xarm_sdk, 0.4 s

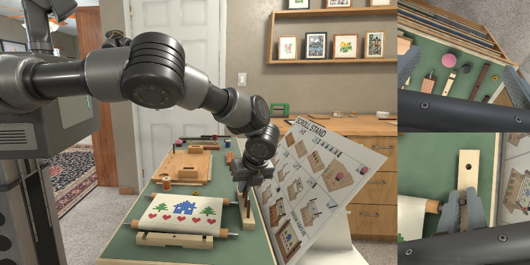R 661 -139 70, -6 49 -87, 99 12 0, 10. L 336 488 243, 0 0 -100, 0 100 0, 110. Base. Camera 490 -741 399, 5 97 -24, 100 -6 -1
right.set_servo_cartesian([660.7, -139.5, 69.8, -179.8, -29.9, 96.5])
right.set_gripper_position(80)
left.set_servo_cartesian([335.8, 488.0, 243.2, -180.0, 0.0, 180.0])
left.set_gripper_position(850)
base.move(0.0, 0.0, 0.0)

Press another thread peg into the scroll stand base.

right.set_servo_cartesian([660.7, -139.1, 74.3, -179.8, -29.8, 96.5])
right.set_gripper_position(0)
left.set_servo_cartesian([335.7, 488.1, 243.2, -180.0, 0.0, 180.0])
